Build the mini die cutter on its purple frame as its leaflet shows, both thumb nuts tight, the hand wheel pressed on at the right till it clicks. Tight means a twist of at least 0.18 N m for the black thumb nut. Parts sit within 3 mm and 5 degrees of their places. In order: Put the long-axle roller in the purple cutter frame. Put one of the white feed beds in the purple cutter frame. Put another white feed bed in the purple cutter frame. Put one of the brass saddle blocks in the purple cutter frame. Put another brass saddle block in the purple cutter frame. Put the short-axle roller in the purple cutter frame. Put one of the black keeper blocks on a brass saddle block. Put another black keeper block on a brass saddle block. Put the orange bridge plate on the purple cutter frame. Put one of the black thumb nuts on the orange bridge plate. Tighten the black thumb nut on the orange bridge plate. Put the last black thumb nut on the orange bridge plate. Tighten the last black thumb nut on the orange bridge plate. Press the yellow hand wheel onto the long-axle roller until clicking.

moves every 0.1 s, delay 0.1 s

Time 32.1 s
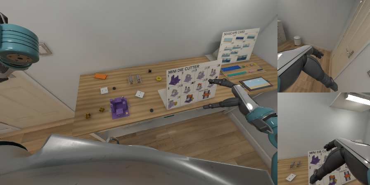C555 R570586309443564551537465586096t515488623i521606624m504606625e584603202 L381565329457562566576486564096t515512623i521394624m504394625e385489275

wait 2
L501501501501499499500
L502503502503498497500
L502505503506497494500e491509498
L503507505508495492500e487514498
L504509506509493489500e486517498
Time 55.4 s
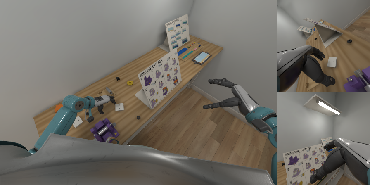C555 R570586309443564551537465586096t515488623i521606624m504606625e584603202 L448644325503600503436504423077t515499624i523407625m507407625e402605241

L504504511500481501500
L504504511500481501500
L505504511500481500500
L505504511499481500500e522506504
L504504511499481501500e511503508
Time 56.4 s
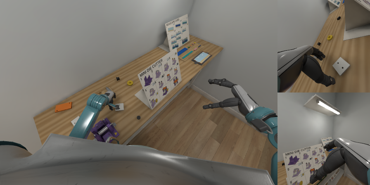C555 R570586309443564551537465586096t515488623i521606624m504606625e584603202 L453649336500600501499501400077t515499624i523407625m507407625e423611245

L505515506500492500500e499499510
L503515503500497500500e492498507
L502510500e493498504
Le497500501
hold
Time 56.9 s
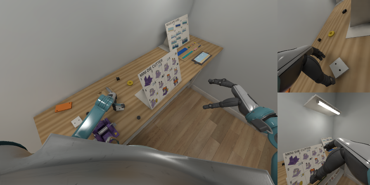C555 R570586309443564551537465586096t515488623i521606624m504606625e584603201 L455656338500600500513500401077t515499624i523407625m507407625e422611250

L500500500
hold
hold
L502506500
L505513501
L508519502
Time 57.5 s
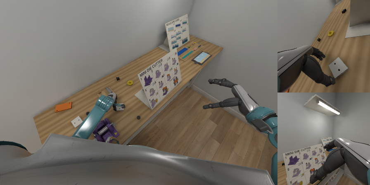C555 R570586309443564551537465586096t515488623i521606624m504606625e584603202 L456657338500600500513500401077t515499624i523407625m507407625e422611250

L508522502e501499505
L505521501e494498508
L502518500e495499505
L501513500
L501508500
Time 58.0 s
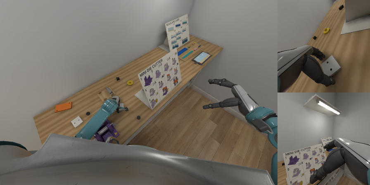C555 R570586309443564551537465586096t515488623i521606624m504606625e585603201 L459668339500600500513500401077t515499624i523407625m507407625e423611253

L500504500
hold
hold
L500501500500501500500
hold
Lt500493500i500505500m500505500
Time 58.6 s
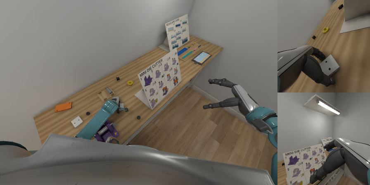C555 R570586309443564551537465586096t515488623i521606624m504606625e584603202 L459670339500600500512500401077t515499624i523407625m507408625e423611253

hold
Li500505500
Lt500494500i500505500m500505500
Lt500495500i500505500m500505500
Lt500495500i500505500m500505500
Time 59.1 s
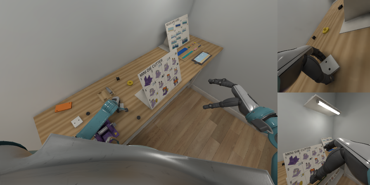C555 R570586309443564551537465586096t515488623i521606624m504606625e584603202 L459670339500600501512501401064t516492624i523413625m507412625e423611253

Lt500496500i500505500m500505500
Lt500496500i500505500m500505500
Lt500501500i501500500m500505500
Lm500505500
Lt500493500i500503500m500502500
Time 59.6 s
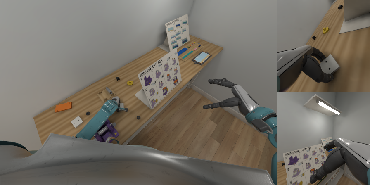C555 R570586309443564551537465586096t515488623i521606624m504606625e584603202 L459670339500600500512500401056t515489624i524418625m507418625e423611253

Lt500484498i499507499m500505499
Lt501477497i499510499m500508498
Lt501479497
Lt501479497i499511499m500510498
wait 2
L500488500
L500475501500501499500
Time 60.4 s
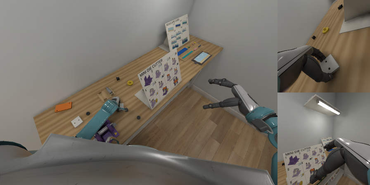C555 R570586309443564551537465586096t515488623i521606624m504606625e584603202 L459670339500600500512500401053t515487624i524419625m507419625e423611253

L500467506500505496500
L500466512500510493500
L500471516500513492500
L500476517500514491500
L501478517500514490500
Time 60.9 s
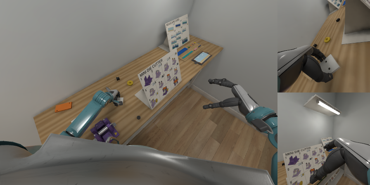C555 R570586309443564551537465586096t515488623i521606624m504606625e584603201 L459654344510600499496500400053t515486624i524419625m507419625e415609257

L500479517499514489500
L500479517498514490500
L500479518498514490500
L501479518497514490500
L501479518497514490500t503479497m499510498
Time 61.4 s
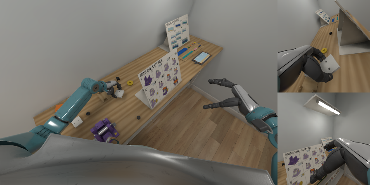C555 R570586309443564551537465586096t515488623i521606624m504606625e584603201 L460642353527596491470500404053t515486624i524419625m507419625e406602269

L501481516497513491500
L501484513497511493500
L500488510497508495500
L500492507498505496500
hold
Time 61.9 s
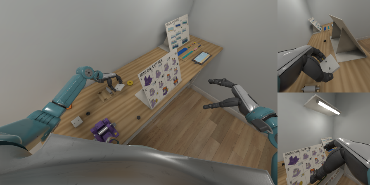C555 R570586309443564551537465586096t515488623i521606624m504606625e584603201 L461634359535592480453500412053t516487624i524419625m506419625e404595282

hold
hold
B497501504
Lt500479497 B490504517
L500499499 B480508535
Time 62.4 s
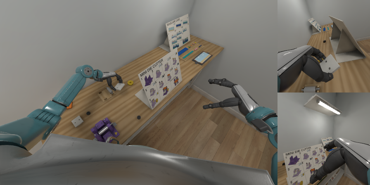C555 R570586308443564551537465586096t515488623i521606624m504606625e584603201 L461633360537591479451500413053t516486624i524419625m506419625e405595284

B470511550
B464513559
B463513562
B465512558
L501500501 B471510549
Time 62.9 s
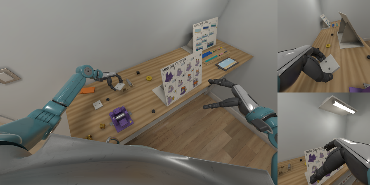C555 R570586309443565551537465586096t515488623i521606624m504606625e585603202 L462633360537591479451500413053t515486624i524419625m506419625e405595284

B480507535
B490504517
hold
hold
hold
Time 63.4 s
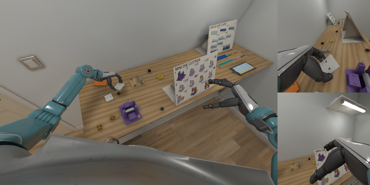C555 R570586309443565551537465586096t515488623i521606624m504606625e584603201 L461633360537591479451500413053t515487624i524419625m506419625e405595283

hold
hold
hold
hold
L503501497501504502500
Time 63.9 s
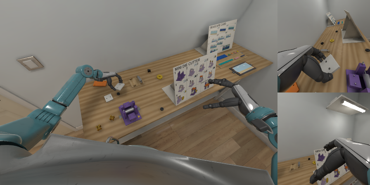C555 R570586309443564551537465586096t515488623i521606624m504606625e584603201 L461633360537591479451500413053t515487624i524419625m506419625e405595283

L505502494503508505500
L508503491505512507500
L510505489506514508500
L511505488506515508500
L511505488507516507500
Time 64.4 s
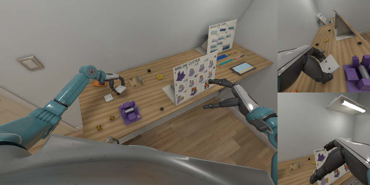C555 R570586309443564551537465586096t515488623i521606624m504606625e584603202 L465635356523595481436500424053t515487624i524419625m506419625e405594284

L510505488507516507500
L510505487507515507500
L510505487508515506500
L510507487509515506500
L511513485508515505500
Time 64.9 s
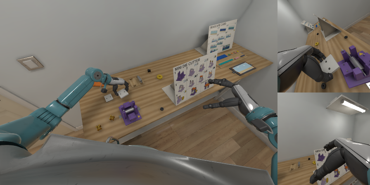C555 R570586309443564551537465586096t515488623i521606624m504606625e584603202 L469637350508599490418500443053t515486624i524419625m506419625e405594284

L512520483507514504500
L510528483505509503500
L508532485
L505527489
L503518493
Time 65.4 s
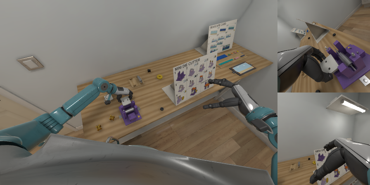C555 R570586309443564551537465586096t515488623i521606624m504606625e584603202 L474651341500600500409500460053t515487624i524419625m506419625e406598279

L502509497
hold
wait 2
L500501500
L500502500501499500500
L501503500
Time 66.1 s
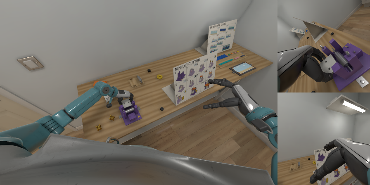C555 R570586309443564551537465586096t515488623i521606624m504606625e584603202 L475655340500600500409500459053t515487624i524419625m506419625e407599278

L501504500
L500505500
L500505500
L500505500
L500506500
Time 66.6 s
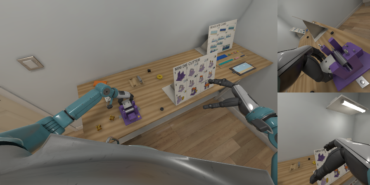C555 R570586309443564551537465586096t515488623i521606624m504606625e584603202 L475657340500600501409500459053t515487624i524419625m506419625e408600277

L500504500
L500502500
hold
hold
L500500500
hold
hold
hold
L500500500
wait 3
Lt501485498i500508499m500507499
Lt500496500i500502500m500502500
Lt500501500i500499500m500499500
Lt500501500i500499500m500499500
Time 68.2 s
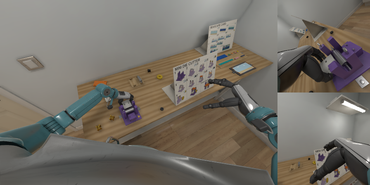C555 R570586309443564551537465586096t515488623i521606624m504606625e584603202 L475658340500600501409500459055t515488624i524418625m506418625e408600277

Lt500502500i500498500m500498500
Lt500502500i500498500m500498500
Lt500506500i500495500m500495500
Lt500504500i500497500m500496500
Li500498500m500498500
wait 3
L500488500t500503500i500496500m500497500
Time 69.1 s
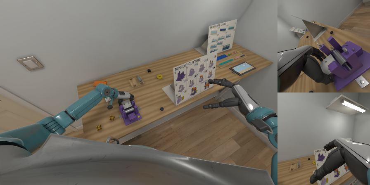C555 R570586309443564551537465586096t515488623i521606624m504606625e584603202 L475658340500600501409500459066t515493624i524413625m506413625e408600277

L500474501t500505500i500494500m500495500
L496462503498500499500t500505500
L491459505495499498500
L481474511490499495500
L471493517486499493500
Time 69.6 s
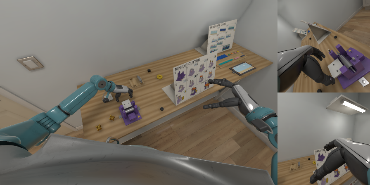C555 R570586309443564551537465586096t515488623i521606624m504606625e584603202 L473644341502600498409500458076t515498625i524408625m506408625e404596280

L461505522486498493500
L456510525489498494500
L455512524496498498500
L456512523502498502500
L458511521509498505500
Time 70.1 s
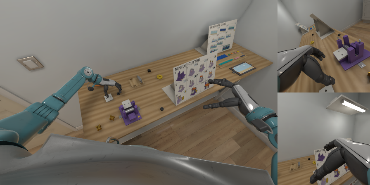C555 R570586309443564551537465586096t515488623i521606624m504606625e584603201 L451646353511597479411501455076t515499625i524408625m506408625e403590288

L462510518513498508500
L470515512513498508500
L481518507511498506500
L491519502507499504500
L498515500
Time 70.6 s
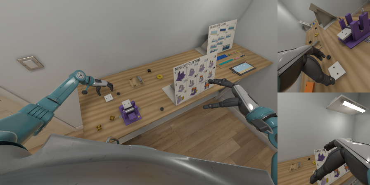C555 R570586309443564551537465586096t515488623i521606624m504606625e584603202 L435654362502600499412501452076t515499625i524408625m506408625e400590286

L501509499
L501504499
hold
hold
hold
L503507497
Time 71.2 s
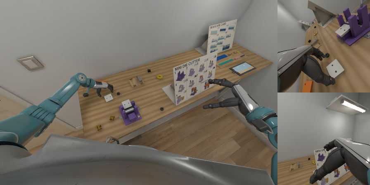C555 R570586309443564551537465586096t515488623i521606624m504606625e584603202 L435657361501600500412501452076t515499625i524408625m506408625e401591285

L505516494500500501500
L505525493
L504528494
L503522497
L501513499
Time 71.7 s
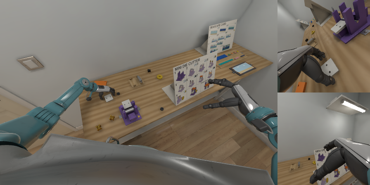C555 R570586309443564551537465586096t515488623i521606624m504606625e584603202 L437666359500600500412500452076t515499625i524408625m506408625e404594284

L500505500
hold
hold
L500500500t500496500i500505500m500505500
hold
Lt500496500i500505500m500505500
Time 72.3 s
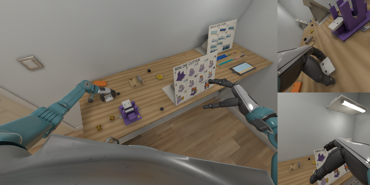C555 R570586309443564551537465586096t515488623i521606624m504606625e584603202 L438670358500600500412500452075t515498625i524409625m506409625e406594285

Lt500496500i500505500m500505500
Lt500496500i500505500m500505500
Lt500496500i500505500m500505500
Lt500496500i500505500m500505500
Lt500496500i500505500m500505500
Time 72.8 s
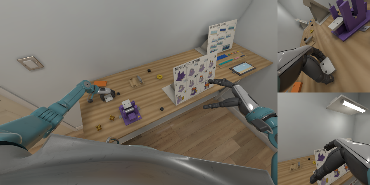C555 R570586309443564551537465586096t515488623i521606624m504606625e584603202 L437670358500600500412500452060t515492625i524417625m506417625e406594285

Lt500496500i500505500m500505500
Lt500497500i500501500m500501500
Lt501489499i499504499m500504499
Lt501481498i499507499m500507498
Lt501479498i499509499m500509498
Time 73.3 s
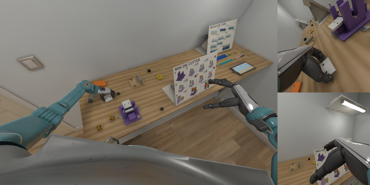C555 R570586309443564551537465586096t515488623i521606624m504606625e584603202 L437670358500600500412500452054t515489624i524420625m506420625e406594285

Lt501479497i499511499m500511498
Li499512499
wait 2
L500486500
L500472501499501499500
L499462501493501497500
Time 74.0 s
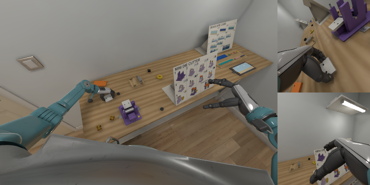C555 R570586309443564551537465586096t515488623i521606624m504606625e584603202 L438669358500600500412500452053t515489624i524421625m507421625e405594284

L499457502488500494500
L499458503485500492500
L498462503483501491500
L500464502483501490500
L502465500483501490500
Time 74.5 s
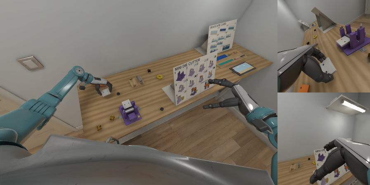C555 R570586309443564551537465586096t515488623i521606624m504606625e584603202 L437647359510597479412499453053t515489624i524421625m507421625e402586291

L506467496483501491500
L512470491484501491500
L522478481486501492500
L531486473488501494500
L537494466492501497500
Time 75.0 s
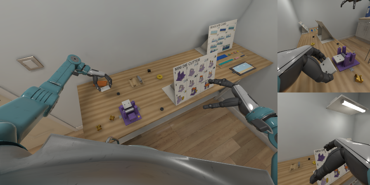C555 R570586309443564551537465586096t515488623i521606624m504606625e584603201 L443630353525584452411500455053t515489624i524421625m507421625e405581298

L539498464
L540499463501501500500e491518472
L540499463503501501500e492515474
L541500462506501502500e494514475
L541500462509501503500
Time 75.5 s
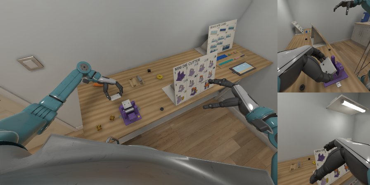C555 R570586309443564551537465586096t515488623i521606624m504606625e584603202 L464628334524582447410499457053t515489624i524421625m507421625e402591286

L540500462512501505500
L538499464514501507500
L533500469515501507500
L527503474516501507500
L520510480517501507500
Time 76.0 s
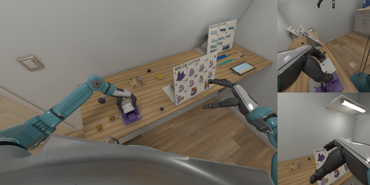C555 R570586309443564551537465586096t515488623i521606624m504606625e584603202 L483628315514594467409499458053t515489624i524421625m507421625e401597276

L513518487517501507500
L506530495516501507500
L500539502514501507500
L496541508509500504500
L494538511504500502500
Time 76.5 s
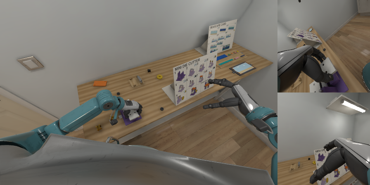C555 R570586309443564551537465586096t515488623i521606624m504606625e584603202 L489641311501600496409500459053t515489624i524421625m507421625e404602268

L495529510
L496518507
L498508504
L499503501
hold
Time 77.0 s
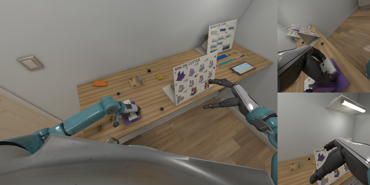C555 R570586309443564551537465586096t515488623i521606624m504606625e584603202 L486654315499600500409499460053t515489624i524421625m507421625e405602267

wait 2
L500500501
L501501501501500499500
L501503501
L501504501
L500505500t500479497i500510498
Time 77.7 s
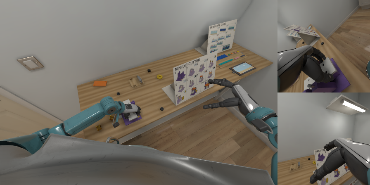C555 R570586309443564551537465586096t515488623i521606624m504606625e584603202 L487655315500600501409501459053t515489624i524421625m507421625e405603267

L500505500
L500505500
L500505500
L500504500
hold
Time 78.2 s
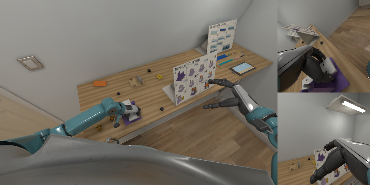C555 R570586309443564551537465586096t515488623i521606624m504606625e584603202 L487658315500600501409501459053t515489624i525421625m507421625e405603266

hold
Lt500489499i499505500m499505499
Lt501500500i500501500m500501500
Lt500501500i500499500m500499500
Lt500501500i500498500m500498500
Lt500501500i500498500m500498500
Lt500502500i500497500m500497500
Lt500505500i500494500m500494500
Lt500503500
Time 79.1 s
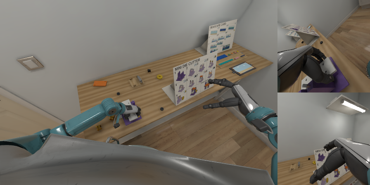C555 R570586309443564551537465586096t515488623i521606624m504606625e584603202 L487658315500600501409501459060t515492624i524418625m507418626e405603266

Lt500501500
Lt500499500
Li499500500
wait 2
L500487500t500494500i500506500m500505500
L500473500t500489500
L499460501499500500500t500495500i500505500m500505500
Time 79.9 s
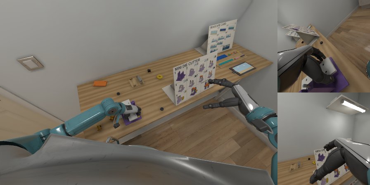C555 R570586309443564551537465586096t515488623i521606624m504606625e584603202 L487656315500600501409501459064t515493624i524415625m507414626e405603266

L495453502498502499500t500496500i500505500m500505500
L486454503495506498500t500501500i500501500m500502500
L477458504491510497500t500495500i500502500m500502499e479479519
L470461506490513497500t500499500i500502500m500503500
L467465506491515497500t500497500m500503500
